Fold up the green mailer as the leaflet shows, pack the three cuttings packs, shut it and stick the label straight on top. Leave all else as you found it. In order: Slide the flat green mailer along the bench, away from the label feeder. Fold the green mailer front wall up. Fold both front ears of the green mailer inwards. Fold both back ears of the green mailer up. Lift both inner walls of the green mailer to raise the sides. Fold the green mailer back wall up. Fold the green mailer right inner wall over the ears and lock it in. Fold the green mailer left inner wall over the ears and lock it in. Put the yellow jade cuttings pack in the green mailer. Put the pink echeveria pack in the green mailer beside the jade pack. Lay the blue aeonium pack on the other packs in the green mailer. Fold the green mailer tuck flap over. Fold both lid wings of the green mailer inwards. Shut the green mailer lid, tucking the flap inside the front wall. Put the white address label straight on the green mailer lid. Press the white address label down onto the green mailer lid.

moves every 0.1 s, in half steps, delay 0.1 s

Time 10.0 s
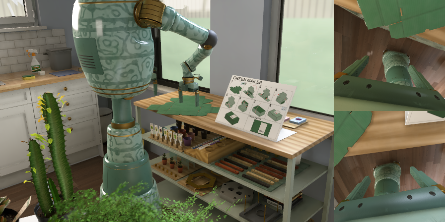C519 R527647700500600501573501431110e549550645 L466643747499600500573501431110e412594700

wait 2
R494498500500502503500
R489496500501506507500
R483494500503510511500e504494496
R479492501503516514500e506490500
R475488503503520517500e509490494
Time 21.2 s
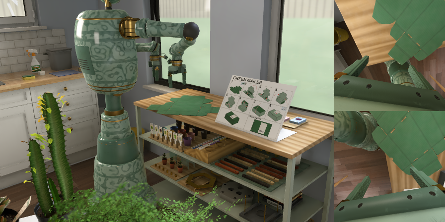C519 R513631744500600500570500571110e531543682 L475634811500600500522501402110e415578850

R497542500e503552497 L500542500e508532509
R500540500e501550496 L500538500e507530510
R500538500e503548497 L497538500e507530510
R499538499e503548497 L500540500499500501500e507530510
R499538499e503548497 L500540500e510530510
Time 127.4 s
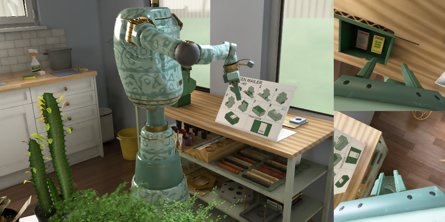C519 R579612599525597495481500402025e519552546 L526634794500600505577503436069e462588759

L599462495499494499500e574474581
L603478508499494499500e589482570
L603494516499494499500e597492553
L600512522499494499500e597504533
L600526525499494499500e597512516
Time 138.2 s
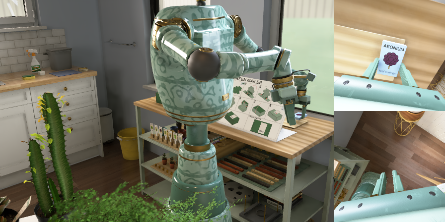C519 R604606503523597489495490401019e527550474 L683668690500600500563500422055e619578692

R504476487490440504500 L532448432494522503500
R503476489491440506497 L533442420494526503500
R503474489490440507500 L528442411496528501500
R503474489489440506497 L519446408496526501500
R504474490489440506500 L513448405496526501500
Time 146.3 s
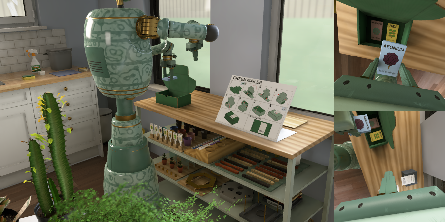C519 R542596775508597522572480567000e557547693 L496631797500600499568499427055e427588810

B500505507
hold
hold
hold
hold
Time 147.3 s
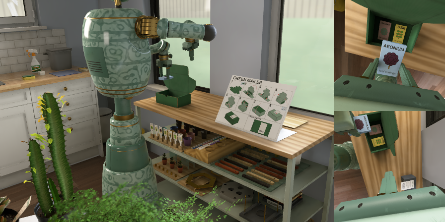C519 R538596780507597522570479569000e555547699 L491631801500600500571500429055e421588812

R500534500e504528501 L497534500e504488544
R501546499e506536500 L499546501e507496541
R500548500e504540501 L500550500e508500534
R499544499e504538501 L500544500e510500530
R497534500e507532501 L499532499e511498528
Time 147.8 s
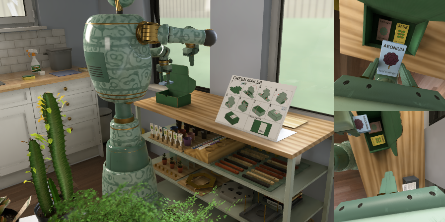C519 R538606781507597522570479569000e556555699 L491641800500600500571500429055e422586822

R499518499e507520501 L499516499e513490527
R499502499 Le508486517
hold
hold
hold
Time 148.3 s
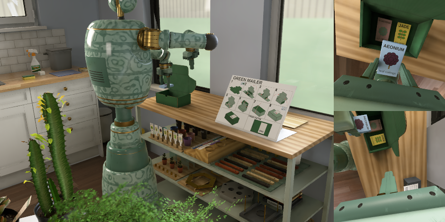C519 R538610780507597522570479569000e557559700 L491645801500600500571500429055e424584827

L503502503
R500500500 L517512520
L532524536500498500500
L542540546
L546554547500498500500
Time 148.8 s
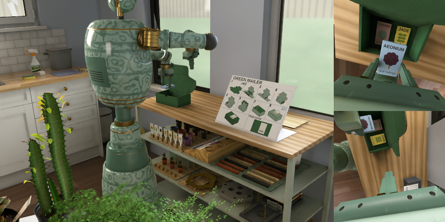C519 R538610780507597522570479569000e557559700 L495648805500600499571500430055e426585825

L532572533
L515584516
L507576507
L504560504
L501542501
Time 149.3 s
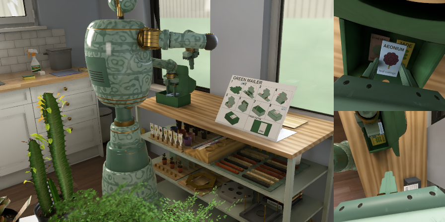C519 R538611780507597522570479569000e557559700 L502667812499600499572500430055e433593816

L500530500501500499509
L500514500
hold
hold
hold
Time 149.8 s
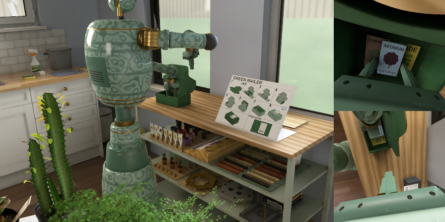C519 R538611780507597522570479569000e557559700 L502674813500600500572500430064e434596812

hold
R491488525 L500472500
R480478554 L500442500
R473472575 L499430501
R468470585 L494434500501502499470
R467470589501498499500 L477446497500516489500
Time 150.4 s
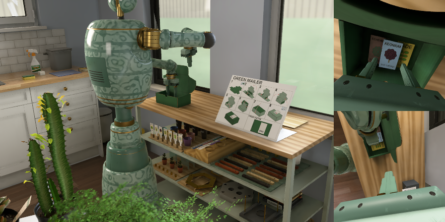C519 R534607790507597522570480569000e554557710 L502664813500600500572500430064e432592817

R467474589 L458456497499532479500
R464480592 L443452502499542470500
R464488594501498499500 L443440508500548466500
R467496595 L450434518499550465500
R468504590 L457432528499550465500
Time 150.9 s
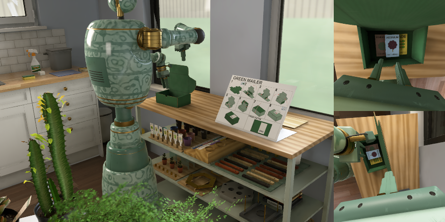C519 R524601815507597522569480570000e541554734 L492649813521598498547488412034e410590830

R471512579 L464430538500550466500
R477514565 L470432546500552466500
R487510535 L478434555500552466500
R497504511 L487440564502550465500
L499452571503550466500
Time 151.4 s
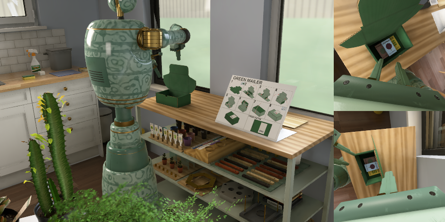C519 R517604834507597522568480570000e523555750 L482630824547587481495481402034e385584835

L508466576502552467500
R501500499 L516482582502552467500
L523496584502552467500
L526508572502548470500
L525512554503538475500
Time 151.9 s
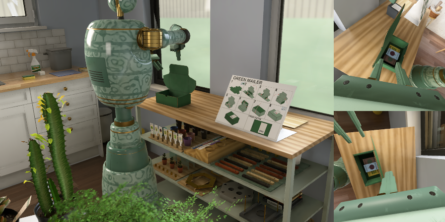C519 R517604834507597522568479570000e523555750 L484623846556570457446492417034e390584836

L514510528503522486500
L504504507
hold
L500500497503500500500
hold
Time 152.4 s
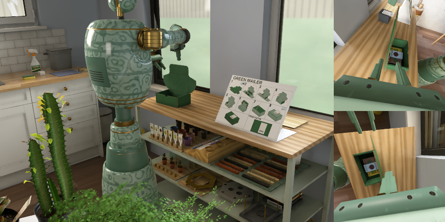C519 R517604834507597522568479570000e523555750 L487625854555564447431500428034e403584835

L500500500500500500500
hold
hold
hold
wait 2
L499498499
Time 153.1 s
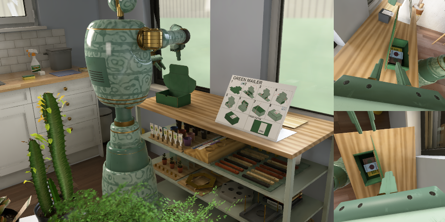C519 R518604834507597522568479570000e523555750 L487625854555564447430501428034e403584835

hold
L499498499
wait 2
R494522503 L509518489
R489546506500498500500 L520538478
R489552500 L531546469
R492544494 L536546465
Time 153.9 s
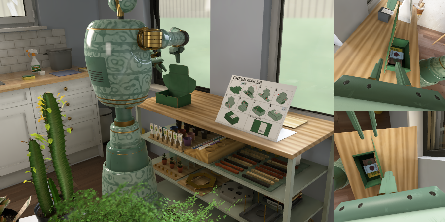C519 R516610835506597522568479571000e521558750 L490630851555564447430500428034e405586833

R494524494 L538546459
L538544459
L537542464
L531536469
L517520480
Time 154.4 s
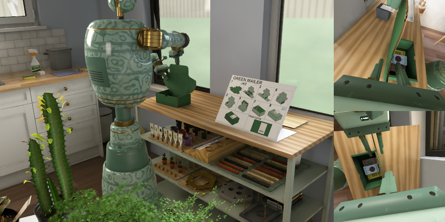C519 R515615834507597522568479571000e522561750 L501642841555564447430500428034e413592828

hold
L499500499
L500500500500498500466
hold
L500498500500500500500
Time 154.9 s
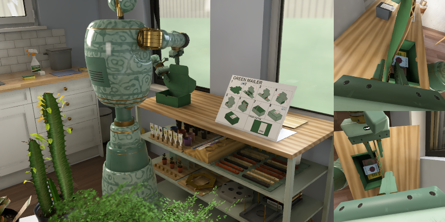C519 R515615834507597522568479571000e522561750 L502644839556564447431500428010e415593826

hold
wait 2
R497498497
R486498486
R473500473
R468506464
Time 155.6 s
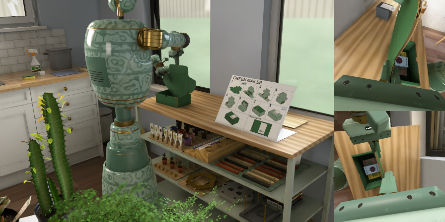C519 R514615833507597522568479570000e523561749 L502644839555564447431500428002e415593826

R465512464
R468524467
R471534470
R478542477
R485548484e500518494
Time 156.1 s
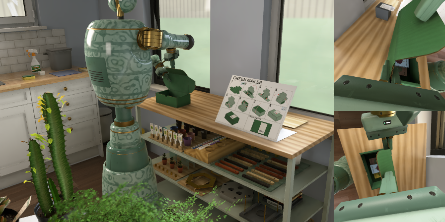C519 R506619825507597523568478570000e529564744 L502644839556564447430502429003e415593826

R492552491
R500552497 L499498501
R507550504
R513544510
R510530507
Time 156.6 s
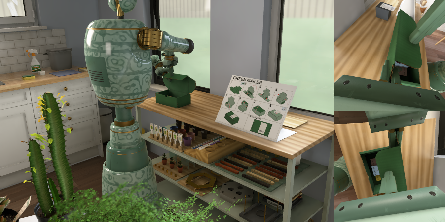C519 R504631823507597523568479570000e528570744 L502644839556564447430501428002e415593826

hold
hold
hold
R494482491
R487460487
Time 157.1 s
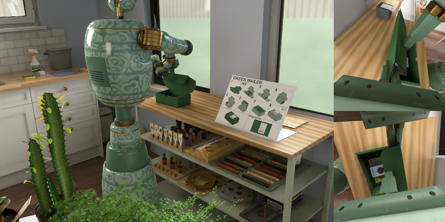C519 R506634824507597523568479570000e526572744 L502644839555564447431501428002e415593826

R493446493
R501444499 L499498499500502500521
R517442494
R533442485500500500530 L497500500501500501500
R553458465 L486500511507500507500
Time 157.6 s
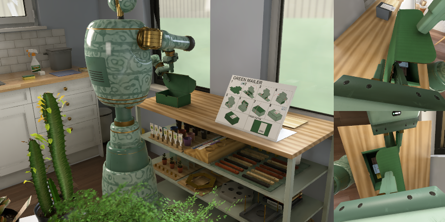C519 R505621822507597522568479570000e530564743 L502644839555564447431500428023e416592826

R570478445 L473498524514500514500
R575492437 L470496529518500516500e477478522
R577500436499500501500 L467496532520500517500
R571508444500500506500 L464496532518500519500
R564516454503500511500 L467496532518500519500
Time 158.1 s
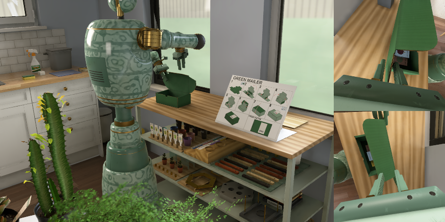C519 R524615809506597523568479570030e545562728 L496644846547577456431501428023e411588830

R557522464506498520500 L467496532518500519500
R551528472508496528500 L470496529517500517500
R550532476510498533500 L480498517510500510500
R548534478511498534500
R544532479510496533500 L499498501
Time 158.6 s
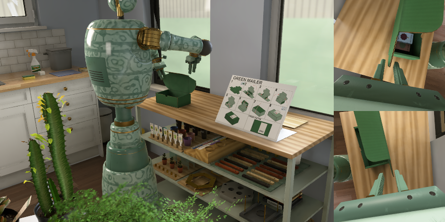C519 R540622800486595528570490571030e552570712 L488643853534588468431501428023e408584833

R538526482510496527500 L500498500
R524514490507498516500
hold
R499500499
hold
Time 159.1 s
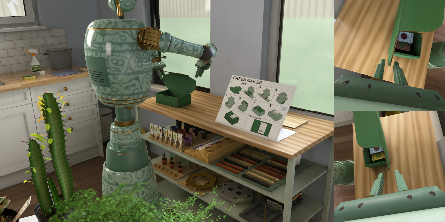C519 R548627796466588534569499572030e551576707 L488643853534588468431501428023e408584833

R499502499499502499500 L500500497500498500500
R493518501500504500500 L499500493500494500500
R484534504501506499500 L499498490501490499500
R480542508 L499498493501492499500
R482542513 L499500496
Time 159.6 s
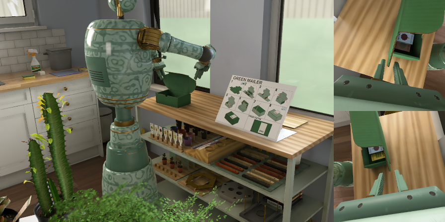C519 R547631797468588534571499570030e551578707 L488643852536588470434502425023e405585834

R484542515500502500500
R487538515
R491522508
hold
hold
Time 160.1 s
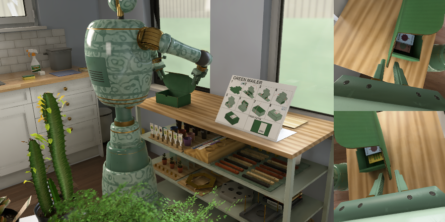C519 R543642800468588535572499569030e547583710 L488643852537588471435502424023e405585834

R500498500500500500470 L499498499500500500476
hold
hold
hold
hold
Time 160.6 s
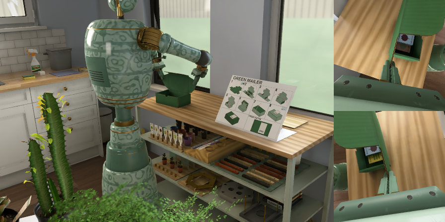C519 R543642800468588535572498569002e547583710 L487643852536588470435502424002e405585834

hold
R497500497500502500500 L499500499500498500500
R494500494500516500500 L494500494500484500500
R489500491500528500500 L492500489500470500500
R486500489500534500500 L490500484500466500500
R483500489500536500500e512494469 L489500483500466500500
R482500490500536500500 L492500483500464497500
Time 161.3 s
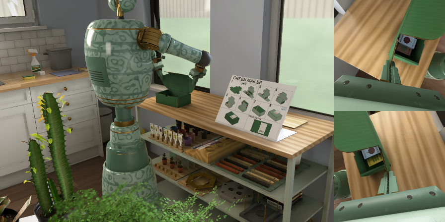C519 R541642799475588540583498555002e549583705 L486643850541588478450502414002e397586834

R483500491501536499500 L492502483500464497500
R482502493503536500500 L493502482499466499500
R482502496501534501500 L493502482499466499500
R482500496501534501500 L496502482500464497500
R480502497503536500500 L497502480500464497500
